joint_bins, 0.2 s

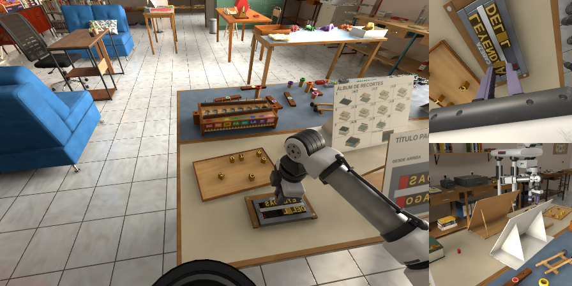R joints 107 88 -84 129 92 -96 -58, 517 -254 91, 1 0 -100, -98 17 -1, 20. Torso joints 605. Base. Head -8 43. Camera 252 -12 601, 72 -10 -69, -14 -99 0

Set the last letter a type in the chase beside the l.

140 125 124 136 122 129 99 0 126 128 128 128 128 128
